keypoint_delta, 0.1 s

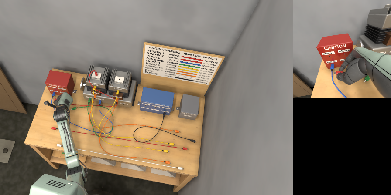R -467 1683 788, -58 76 28, 53 9 85, 1, tips 20 40 149, 22 68 151, 8 53 79, -14 51 70. Base. Camera 1746, 5 90 44, 100 -6 0

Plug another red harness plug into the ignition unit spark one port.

R492496481505492530505494517t502526490i505475489m500501497r500500498 B500500500
